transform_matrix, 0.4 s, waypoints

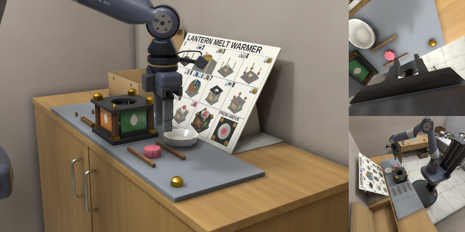R 456 -282 119, 0 0 -100, -21 -98 0, 41. Base. Camera -37 -1075 414, 53 80 -29, 84 -55 1
matrix: 0.979 -0.206 -0.001 0.456 -0.206 -0.979 -0.004 -0.282 0.000 0.004 -1.000 0.119; gripper: 0.041
base: 0.000 0.000 0.000

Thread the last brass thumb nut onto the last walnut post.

matrix: 0.951 0.309 0.001 0.433 0.309 -0.951 -0.012 -0.369 -0.003 0.011 -1.000 0.081
